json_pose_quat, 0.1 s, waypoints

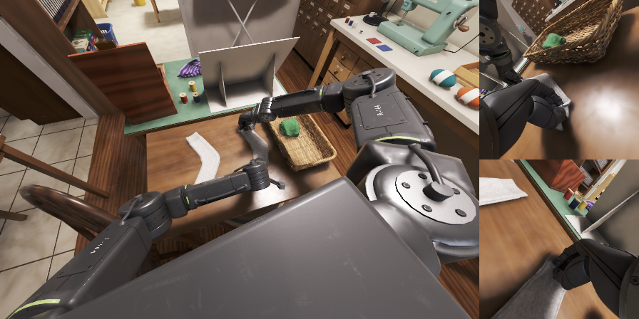R 573 -270 11, -1 5 -100, 95 30 1, 0, tips 14 39 99, 18 50 103, 4 54 103, -10 54 102, -23 56 92. L 332 -231 12, -3 -4 -100, -78 62 -1, 2, tips 14 -38 99, 18 -51 103, 4 -53 103, -10 -54 102, -23 -56 91. Base. Head -25 59. Camera 114 -30 607, 46 -21 -86, -42 -91 0
{"right": {"position": [0.573, -0.270, 0.011], "rotation": [0.021, -0.589, -0.807, -0.018], "gripper": 0.000, "thumb": [0.014, 0.039, 0.099], "index": [0.018, 0.050, 0.103], "middle": [0.004, 0.054, 0.103], "ring": [-0.010, 0.054, 0.102], "little": [-0.023, 0.056, 0.092]}, "left": {"position": [0.332, -0.231, 0.012], "rotation": [0.021, 0.435, -0.900, 0.013], "gripper": 0.002, "thumb": [0.014, -0.038, 0.099], "index": [0.018, -0.051, 0.103], "middle": [0.004, -0.053, 0.103], "ring": [-0.010, -0.054, 0.102], "little": [-0.023, -0.056, 0.091]}, "base": [0.000, 0.000, 0.000], "head": [-0.434, 1.037]}

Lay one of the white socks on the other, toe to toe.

{"right": {"position": [0.569, -0.272, 0.009], "rotation": [0.023, -0.590, -0.807, -0.017], "thumb": [0.015, 0.046, 0.097], "index": [0.017, 0.043, 0.101], "middle": [0.004, 0.050, 0.103], "ring": [-0.010, 0.050, 0.102], "little": [-0.023, 0.051, 0.092]}, "left": {"position": [0.333, -0.233, 0.011], "rotation": [0.023, 0.440, -0.897, 0.015], "gripper": 0.000, "thumb": [0.015, -0.045, 0.096], "index": [0.018, -0.043, 0.101], "middle": [0.004, -0.050, 0.102], "ring": [-0.010, -0.051, 0.102], "little": [-0.023, -0.052, 0.091]}, "head": [-0.417, 1.036]}
